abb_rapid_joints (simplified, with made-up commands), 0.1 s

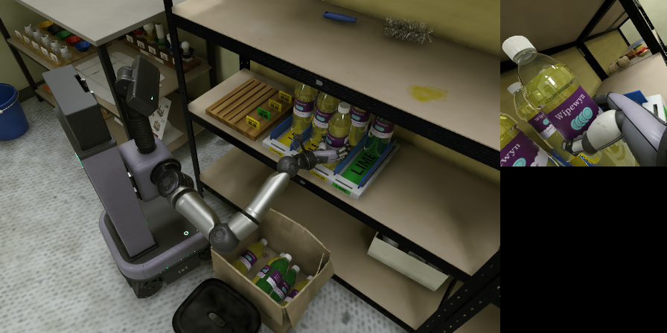R joints 123 90 81 103 49 33 -48, 560 -410 712, 89 46 0, 46 -89 0, 57, tips 13 6 105, 18 75 105, 4 76 105, -11 77 102. Torso joints 197. Base. Camera -167 -947 1521, 39 55 -74, 82 -58 0
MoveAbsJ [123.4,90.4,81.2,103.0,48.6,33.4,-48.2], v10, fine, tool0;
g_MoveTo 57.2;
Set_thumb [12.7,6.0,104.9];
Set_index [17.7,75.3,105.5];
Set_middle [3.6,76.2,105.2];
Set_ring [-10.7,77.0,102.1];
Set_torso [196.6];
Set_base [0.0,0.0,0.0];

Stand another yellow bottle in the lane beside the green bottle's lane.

MoveAbsJ [124.6,88.1,82.1,99.7,55.2,33.4,-54.7], v150, fine, tool0;
g_MoveTo 41.9;
Set_thumb [14.7,33.6,101.0];
Set_index [17.5,57.2,104.6];
Set_middle [3.7,69.3,104.5];
Set_ring [-10.5,72.4,102.3];
